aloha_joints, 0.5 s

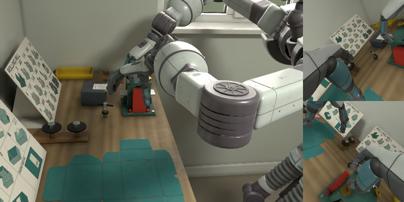R joints 138 55 -121 120 71 -41 41, 680 -146 180, 3 3 -100, 83 55 4, 35, tips 22 35 152, 34 90 154, 9 90 154. L joints 118 50 -95 125 49 -67 70, 680 81 202, 13 -4 -99, -96 25 -14, 119, tips 21 13 152, 34 -129 154, 9 -130 155. Torso joints 467. Base. Camera 503 1159 758, 8 -88 -47, -99 -11 5
[2.061, 0.876, -1.653, 2.190, 0.858, -1.174, 1.224, 1.00, 0.021, 0.013, 0.152, 0.034, -0.129, 0.154, 0.009, -0.130, 0.155, 2.409, 0.959, -2.104, 2.088, 1.244, -0.710, 0.714, 0.30, 0.022, 0.035, 0.152, 0.034, 0.090, 0.154, 0.009, 0.090, 0.154, 0.467, 0.000, 0.000, 0.000]

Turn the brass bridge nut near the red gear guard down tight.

[2.069, 0.879, -1.648, 2.195, 0.866, -1.178, 1.221, 1.00, 0.021, 0.012, 0.153, 0.033, -0.130, 0.154, 0.009, -0.130, 0.155, 2.445, 1.005, -2.129, 2.135, 1.237, -0.714, 0.711, 0.40, 0.019, 0.022, 0.153, 0.034, 0.090, 0.154, 0.009, 0.090, 0.154, 0.463, 0.000, 0.000, 0.000]
